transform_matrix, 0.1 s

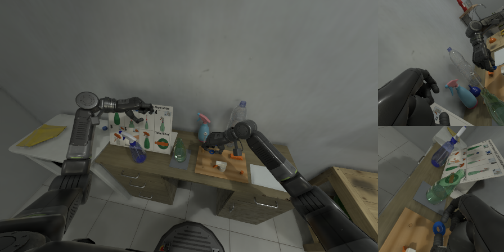R 461 -60 140, 3 2 -100, 18 98 2, 11, tips 17 28 107, 18 64 108, 6 45 64, -10 42 58, -22 41 52. L 502 256 305, 24 -47 -85, -34 78 -53, 23, tips 16 -20 106, 17 -74 107, 6 -44 74, -10 -40 66, -21 -39 59. Base. Head 7 44. Camera 79 11 689, 71 9 -70, 12 -99 0
right matrix: -0.982 0.184 0.033 0.461 0.185 0.983 0.016 -0.060 -0.029 0.022 -0.999 0.140; gripper: 0.011; thumb: 0.017 0.028 0.107; index: 0.018 0.064 0.108; middle: 0.006 0.045 0.064; ring: -0.010 0.042 0.058; little: -0.022 0.041 0.052
left matrix: -0.911 -0.339 0.236 0.502 -0.413 0.778 -0.473 0.256 -0.023 -0.529 -0.849 0.305; gripper: 0.023; thumb: 0.016 -0.020 0.106; index: 0.017 -0.074 0.107; middle: 0.006 -0.044 0.074; ring: -0.010 -0.040 0.066; little: -0.021 -0.039 0.059
base: 0.000 0.000 0.000
head: 0.121 0.762

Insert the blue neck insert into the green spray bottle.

right matrix: -0.980 0.193 0.040 0.452 0.194 0.981 0.025 -0.018 -0.034 0.032 -0.999 0.166; gripper: 0.000; thumb: 0.018 0.031 0.106; index: 0.019 0.059 0.106; little: -0.021 0.041 0.053
left matrix: -0.910 -0.340 0.236 0.502 -0.413 0.779 -0.473 0.256 -0.023 -0.528 -0.849 0.305; index: 0.016 -0.073 0.107; little: -0.022 -0.039 0.059
